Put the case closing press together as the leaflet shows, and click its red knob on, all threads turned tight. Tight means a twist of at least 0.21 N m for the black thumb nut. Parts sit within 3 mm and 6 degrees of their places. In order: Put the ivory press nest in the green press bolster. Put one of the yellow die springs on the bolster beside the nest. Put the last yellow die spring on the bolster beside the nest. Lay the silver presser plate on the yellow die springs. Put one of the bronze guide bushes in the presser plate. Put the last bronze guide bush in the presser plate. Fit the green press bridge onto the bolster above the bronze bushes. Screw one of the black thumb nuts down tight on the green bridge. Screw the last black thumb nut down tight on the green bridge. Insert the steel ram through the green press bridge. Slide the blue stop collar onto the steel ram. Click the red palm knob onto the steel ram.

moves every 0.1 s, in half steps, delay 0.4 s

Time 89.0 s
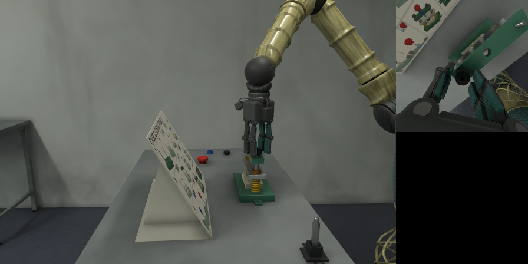C514 R546572483499600500576501565042e606456569

R500500500500394500500
R500500500500394500500
R500500498500392500500
R500500500500392500500
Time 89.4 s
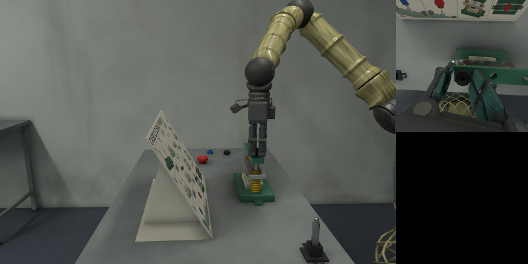C514 R547572482499600500504500600042e599468580

R500502500500392500500
R500500498500392500500
R500500498500392500500
R500500500502392500500
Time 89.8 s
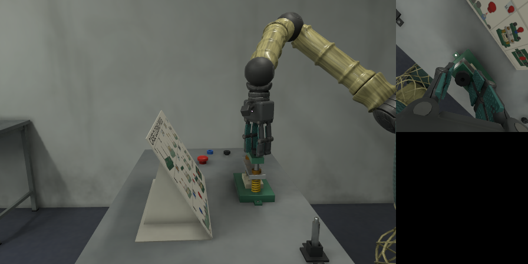C514 R547572482499600500438500578042e595476586

R502500500502392500500
R500500498500392500500
R500500498500392500500
R500502500500394498500
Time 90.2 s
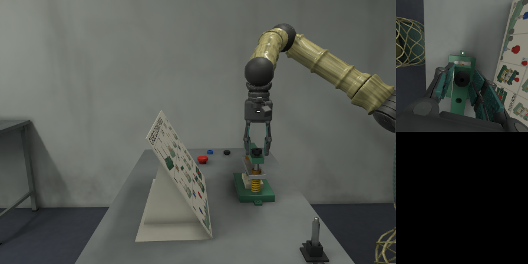C514 R546572482499600499400499508042e590486591

R500502500500396498500
R500500500500398500500
R500500498500398500500
R502500498500396500500
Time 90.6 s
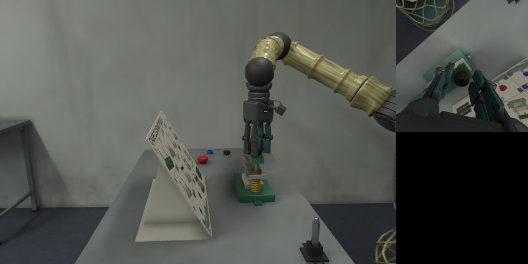C514 R547572482499600500426499433042e587494594

R500500500500398500500
R500500500500426500500
R500500498500464500500
hold
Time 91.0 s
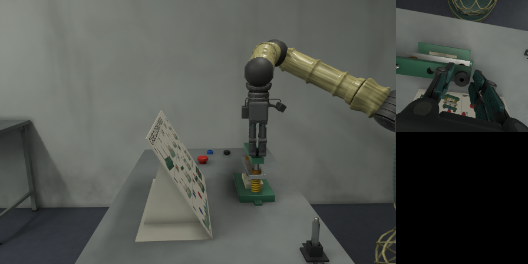C514 R547572483500600500495500400042e584501596

R500500500500498500500
R500500500500500500469
hold
hold
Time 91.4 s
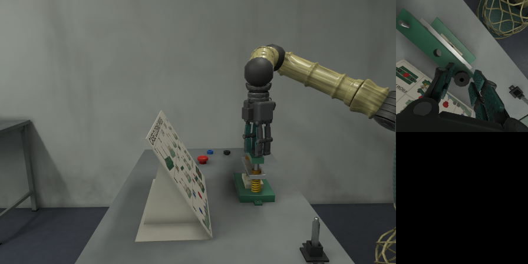C514 R546572483500600500547500412042e582505597

hold
hold
hold
R502500498500544500500
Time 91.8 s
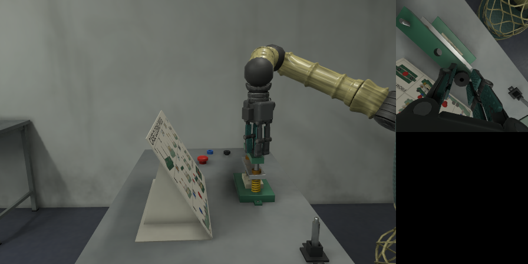C514 R546572483500600500548500412027e582505597

R502500498500586500500
R502500498500602500500e507476493
R502500498500604500500
R502500498500604500500
R502500498500602500500
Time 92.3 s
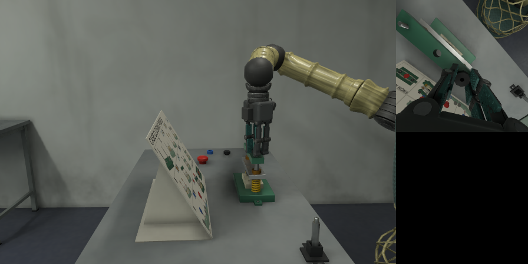C514 R546572483500600500527500404027e583502597

R502500498500604500500
R502500498500608500500
R503500496500610500500
R503500496500608500500
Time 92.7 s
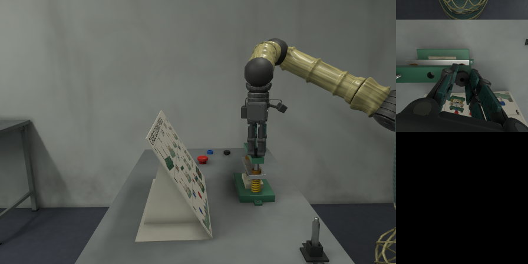C514 R546572483499600500452499412027e586496595

R503500496500608500500
R501500496500610500500
R500500498500610500500
R501500496500608500500
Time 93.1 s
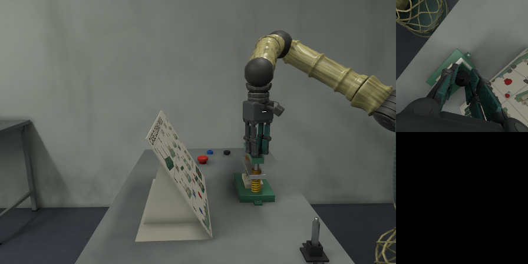C514 R546573483499600500407499464027e588490593

R501500496500608500500
R501498496498608500500
R501498496498608500500
R501498496500608500500
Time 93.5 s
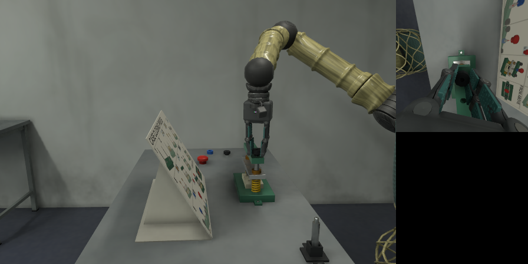C514 R546573483499600500415499552027e593479587

R501498496500610500500
R501498496498610500500
R501498496500608500500
R501498496500608500500
